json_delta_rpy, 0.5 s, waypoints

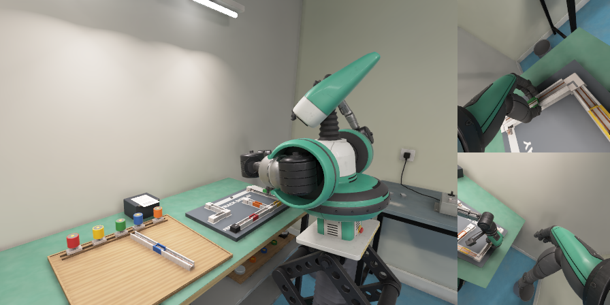R 329 -400 1265, 0 0 -100, 100 0 0, 96, tips 15 -12 123, 21 106 124, 4 106 125, -13 107 122, -28 104 102. L 430 -284 867, 3 20 -98, -1 98 20, 18, tips 15 -30 124, 24 -63 125, 5 -63 125, -10 -43 56, -22 -41 51. Base. Camera -231 833 1351, 64 -74 -21, -75 -66 3

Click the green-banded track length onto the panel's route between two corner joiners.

{"right": {"position": {"x": -0.8, "y": -0.3, "z": 0.8}, "rotation": {"roll": -0.3, "pitch": -0.1, "yaw": -0.2}}, "left": {"position": {"x": -1.2, "y": -0.1, "z": 10.8}, "rotation": {"roll": 0.0, "pitch": 0.0, "yaw": -0.1}, "grip": 0.03, "thumb": {"thumb_x": 2.8, "thumb_y": -24.7, "thumb_z": -8.9}, "index": {"index_x": -1.9, "index_y": 10.9, "index_z": -3.8}, "middle": {"middle_x": 0.0, "middle_y": 11.0, "middle_z": -5.0}, "ring": {"ring_x": -0.1, "ring_y": -0.3, "ring_z": -0.3}, "little": {"little_x": 0.7, "little_y": 0.7, "little_z": 1.0}}, "base": {"forward": 0.0, "left": 0.7, "turn_left": 0.0}}
